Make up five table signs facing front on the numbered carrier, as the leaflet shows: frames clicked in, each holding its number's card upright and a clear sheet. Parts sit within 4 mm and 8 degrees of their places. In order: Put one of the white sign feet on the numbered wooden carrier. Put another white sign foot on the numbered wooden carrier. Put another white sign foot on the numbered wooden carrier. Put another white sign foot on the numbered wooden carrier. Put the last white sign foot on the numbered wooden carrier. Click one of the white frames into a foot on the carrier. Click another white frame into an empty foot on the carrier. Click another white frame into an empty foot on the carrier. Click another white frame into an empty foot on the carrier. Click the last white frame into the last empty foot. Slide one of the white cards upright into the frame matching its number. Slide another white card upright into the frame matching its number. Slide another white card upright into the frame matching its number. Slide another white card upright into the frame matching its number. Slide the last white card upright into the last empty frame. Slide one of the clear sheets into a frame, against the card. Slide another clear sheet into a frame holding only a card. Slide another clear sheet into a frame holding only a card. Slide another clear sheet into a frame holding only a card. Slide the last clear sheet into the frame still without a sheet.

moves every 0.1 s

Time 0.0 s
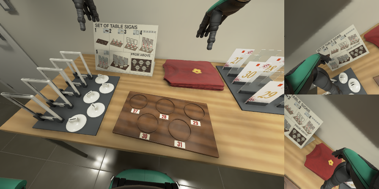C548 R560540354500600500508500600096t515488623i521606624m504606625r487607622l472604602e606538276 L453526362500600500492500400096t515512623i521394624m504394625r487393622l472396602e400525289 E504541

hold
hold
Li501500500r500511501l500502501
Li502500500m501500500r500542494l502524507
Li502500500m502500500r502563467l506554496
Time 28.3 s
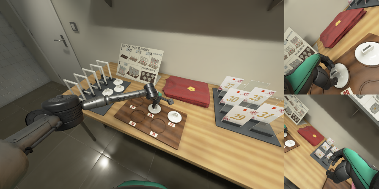C543 R622529276500600500529500596022t515528624i524565625m506565625r490540566l479539559e618535188 L523626361492600504451500413032t515477625i524430625m506430625r490459564l479461558e438567301 E504541

L479481499500493499500r500500502
L470491498500488499500r500500501
L464498498500483499500
L463499499500481499500e478500494
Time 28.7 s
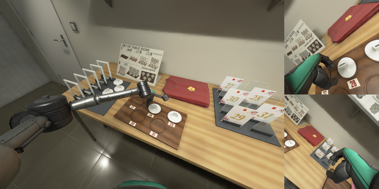C543 R622529276500600500528500596022t515528624i524565625m506565625r490540566l479539559e619535188 L511623361493600504467501406032t515477625i524430625m506430625r490460566l479461560e430566299 E504541

L461501499500480499500e478500493
L458501499500480499500e477500492
L456502498500480499500e476502490
L457501499500481499500e477501490
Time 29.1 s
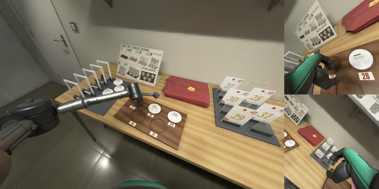C543 R622529276500600500529500596022t515528624i524565625m506565625r490540566l479539559e618536188 L496623361494600502491502400032t515477625i524430625m506430625r490460566l479461560e420566296 E504541

L462502498500483500500e481500491
L470501499500487500500
L484500500500493500500
L495500500
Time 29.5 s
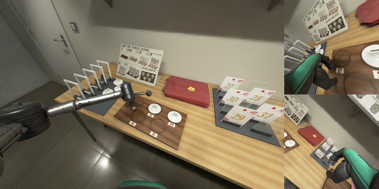C543 R622529276500600500528500596022t515528624i524565625m506565625r490540566l479539559e619536188 L484624360495600501510502401032t515477625i524430625m506430625r490460566l479461560e414566293 E504541

hold
hold
B501502498
B503509491
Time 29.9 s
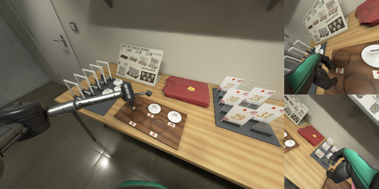C543 R622530276500600500529500596022t515528624i524565625m506565625r490540566l479539559e618536188 L484624360495600501510502400032t515477625i524430625m506430625r490460566l479461560e413566293 E504541

L499500500 B508522478
B514535464
B520547452
B523555444
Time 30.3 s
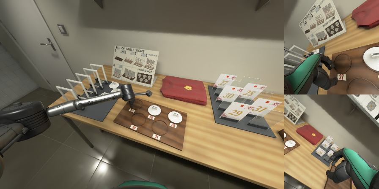C543 R622530276499600500529500596022t515528624i524565625m506565625r490540566l479539559e621536189 L484623360494600501510502400032t515477625i524430625m506430625r490460566l479461560e414567291 E504541

B526559439
B526559438
B524556441
B520549448
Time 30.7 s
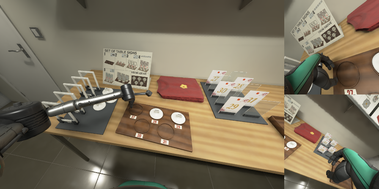C543 R622529276500600500529500596022t515528624i524565625m506565625r490540566l479539559e622536188 L484624360495600501510502400032t515477625i524430625m506430625r490460566l479461560e415566290 E504541

B516539459
B511526473
B505512488
hold
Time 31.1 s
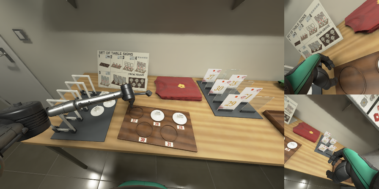C543 R622529276500600500528500596022t515528624i524565625m506565625r490540566l479539559e620535187 L484624360495600501510501400032t515477625i524430625m506430625r490460566l479461560e415566292 E504541

hold
hold
hold
hold
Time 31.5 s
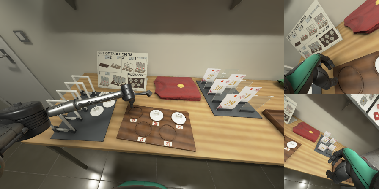C543 R622529276500600500529500596022t515528624i524565625m506565625r490540566l479539559e618536188 L484624360495600501510502400032t515477625i524430625m506430625r490460566l479461560e414566293 E504541

hold
hold
hold
hold
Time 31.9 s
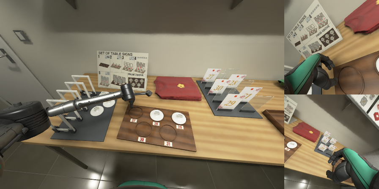C543 R622529276500600500529500596022t515528624i524565625m506565625r490540566l479539559e618536188 L484624360495600501510502400032t515477625i524430625m506430625r490460566l479461560e413566293 E504541

hold
L489499500500495500500
L477498500500490499500
L466497500500486499500
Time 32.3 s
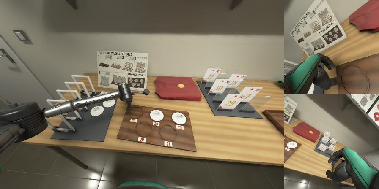C543 R622529276500600500529500596022t515528624i524565625m506565625r490540566l479539559e619536188 L478623360495600501518502402032t515477625i524430625m506430625r490460566l479461560e412566292 E504541

L460497499500483499500
L457496499500481499500
L456497499501481499500e482494490
L456497500501481499500
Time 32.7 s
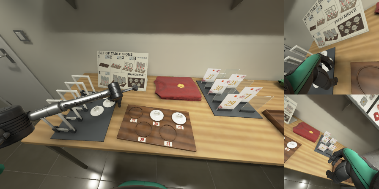C543 R622529276500600500529500596022t515528624i524565625m506565625r490540566l479539559e619536188 L461622360497600501543502410032t515477625i524430625m506430625r490460566l479461560e404565287 E504541

L456496500500481499500
L456497500499481499500
L456496500500481499500
L455497499500481500500
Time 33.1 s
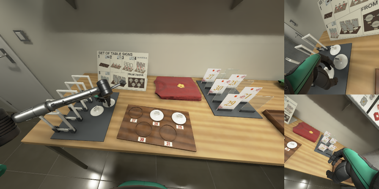C543 R622529276500600500529500596022t515528624i524565625m506565625r490540566l479539559e619536188 L443621360499600500565501424032t515477625i524430625m506430625r490460566l479461560e398563283 E504541

L456497499500481500500
L458497500500482499500e489492493
L462497500500483499500
L471497500500487500500
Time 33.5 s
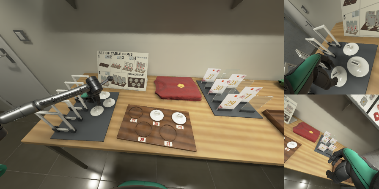C543 R622529276500600500529500596022t515528624i524565625m506565625r490540566l479539559e619535188 L427620360500600500582500442032t515477625i524430625m506430625r490460566l479461560e393561280 E504541

L482498499500492500500
L491499500
L497499500500499500500
hold
hold
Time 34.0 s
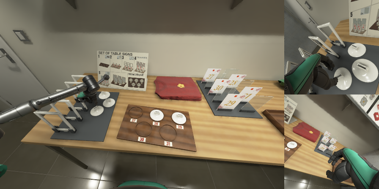C543 R622529276500600500529500596022t515528624i524565625m506565625r490540566l479539559e619535188 L424619360500600500584500446032t515477625i524430625m506430625r490460566l479461560e392560279 E504541

hold
L501509498500503500500
L502519497501505500500
L503525496500505500500
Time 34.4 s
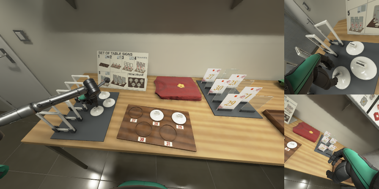C543 R622529276500600500529500596022t515528624i524565625m506565625r490540566l479539559e619535188 L424624359500600500582500443032t515477625i524430625m506430625r490460566l479461560e392561278 E504541

L502523497500502500500t500497500i500502500m500503500
L501520499t500494500i500504500m500505500
L500517500i500504500m500505500
L500510500t500495500i500504500m500505500
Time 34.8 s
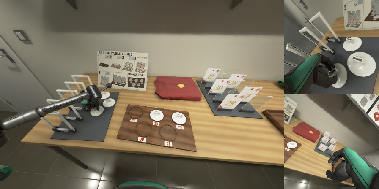C543 R622529276500600500529500596022t515528624i524565625m506565625r490540566l479539559e619535188 L425632359500600500582500442022t515471625i524434625m506435625r490460566l479461560e393564278 E504541

Lt500496500i500504500m500505500
Lt500496500i500504500m500505500
Lt500495500i500505500m500505500
L500500500t500495500i500505500m500505500
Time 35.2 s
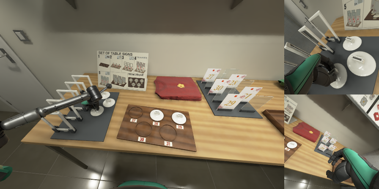C543 R622529276500600500529500596022t515528624i524565625m506565625r490540566l479539559e619535188 L425632359500600500582500442012t515467625i524439625m506441626r490460566l479461560e394565278 E504541

Lt500497500i500505500m500501500
Li500501500m500502499
Lt500491497i499503499m500505498r500500499l500500499
Lt501485495i499506498m500508497r500500497l500500497
Lt502481493i498508497m500509496l501500497
Lr500500497
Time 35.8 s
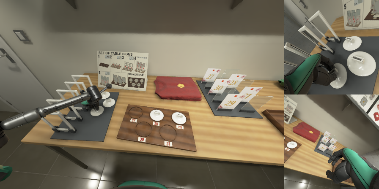C543 R622529276500600500529500596022t515528624i524565625m506565625r490540566l479539559e619535188 L425632359500600500582500442009t516465624i524441625m506442626r490460563l479461557e394565278 E504541

Li499509497m499510496r500500497l501499497
Lm499510495
L500498500t501482494r500500497l500500498
L500487500r500499497l500500498
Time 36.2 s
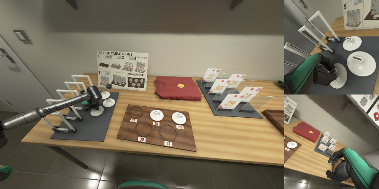C543 R622529276500600500529500596022t515528624i524565625m506565625r490540566l479539559e619535188 L425632358500600500582500442008t516465624i524441625m506442626r490460560l479460554e394565278 E504541

L502474500
L512468499500502500500
L523470498500504500500i498508497m500509496r500499498l500499498e502492507
L529480498500510500500e503494507
